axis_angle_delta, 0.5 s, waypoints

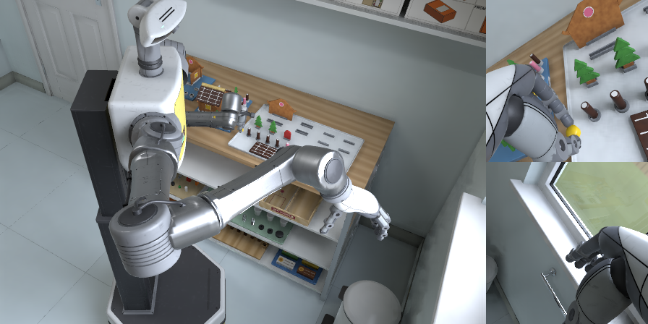R 543 -444 495, 0 0 -100, 100 0 0, 104, tips 9 -10 133, 25 112 135, 7 113 135, -11 113 131. L 333 429 71, 1 0 -100, -28 -96 0, 4, tips 16 -37 133, 18 -65 134, 7 -48 68, -11 -46 60. Base. Camera 251 -1039 1265, 5 72 -69, 100 -3 4

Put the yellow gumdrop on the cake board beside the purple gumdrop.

right position: 0.0 0.0 0.0; rotation: -0.99 0.09 -0.07 0.1; thumb: 0.0 0.0 0.0
left position: -0.8 1.0 2.4; rotation: 0.82 0.08 0.56 1.8; gripper: 0.0; thumb: 0.0 -0.7 -0.2; index: 0.1 0.7 -0.2; middle: 0.0 -0.1 0.0; ring: 0.0 -0.1 0.0
base: 0.0 0.0 0.0
